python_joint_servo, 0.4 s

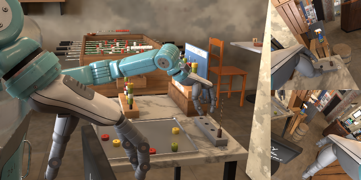R joints 162 79 -89 116 100 -104 39, 431 -369 231, 0 0 -100, 100 0 0, 96, tips 15 -12 123, 21 106 124, 4 106 125. L joints 112 21 -72 65 59 -75 72, 767 124 100, 14 -34 -93, -93 -38 0, 17, tips 15 -24 124, 15 -69 125, 7 -43 74. Torso joints 118. Base. Camera 457 -692 447, 9 95 -31, 100 -9 -1
right.servo_j([2.831, 1.375, -1.556, 2.029, 1.754, -1.810, 0.676])
right.gripper.move(0.096)
right.move_thumb(0.015, -0.012, 0.123)
right.move_index(0.021, 0.106, 0.124)
right.move_middle(0.004, 0.106, 0.125)
left.servo_j([1.963, 0.373, -1.264, 1.131, 1.031, -1.310, 1.251])
left.gripper.move(0.017)
left.move_thumb(0.015, -0.024, 0.124)
left.move_index(0.015, -0.069, 0.125)
left.move_middle(0.007, -0.043, 0.074)
torso.move(0.118)
base.move(0.000, 0.000, 0.000)

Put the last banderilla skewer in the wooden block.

right.servo_j([2.831, 1.375, -1.555, 2.029, 1.754, -1.809, 0.676])
left.servo_j([1.939, 0.250, -1.281, 0.966, 0.984, -1.250, 1.257])
